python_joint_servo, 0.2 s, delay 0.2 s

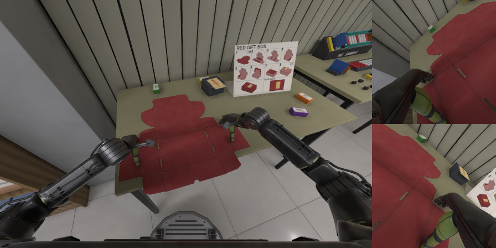R joints 37 43 -43 103 40 -67 26, 524 -205 794, 1 0 -100, 96 28 1, 96, tips 14 -12 123, 21 106 124, 4 107 126, -13 107 122, -28 104 102. L joints 18 45 -38 131 14 -93 66, 403 219 794, 2 -2 -100, -96 -27 -1, 96, tips 13 12 123, 21 -106 124, 4 -106 125, -13 -107 122, -28 -104 102. Torso joints 367. Base. Head 0 49. Camera 99 0 1333, 66 0 -75, 0 -100 0
right.servo_j([0.643, 0.752, -0.748, 1.803, 0.692, -1.176, 0.459])
right.gripper.move(0.096)
right.move_thumb(0.014, -0.012, 0.123)
right.move_index(0.021, 0.106, 0.124)
right.move_middle(0.004, 0.107, 0.126)
right.move_ring(-0.013, 0.107, 0.122)
right.move_little(-0.028, 0.104, 0.102)
left.servo_j([0.311, 0.791, -0.661, 2.292, 0.246, -1.623, 1.149])
left.gripper.move(0.096)
left.move_thumb(0.013, 0.012, 0.123)
left.move_index(0.021, -0.106, 0.124)
left.move_middle(0.004, -0.106, 0.125)
left.move_ring(-0.013, -0.107, 0.122)
left.move_little(-0.028, -0.104, 0.102)
torso.move(0.367)
base.move(0.000, 0.000, 0.000)
head.move(0.001, 0.851)

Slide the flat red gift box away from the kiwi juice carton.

right.servo_j([0.632, 0.763, -0.744, 1.802, 0.701, -1.162, 0.454])
right.move_thumb(0.016, -0.013, 0.123)
right.move_middle(0.004, 0.105, 0.126)
left.servo_j([0.313, 0.778, -0.677, 2.296, 0.227, -1.637, 1.153])
left.move_thumb(0.019, 0.013, 0.123)
left.move_middle(0.004, -0.105, 0.126)
base.move(-0.009, -0.035, 0.012)
head.move(0.003, 0.851)
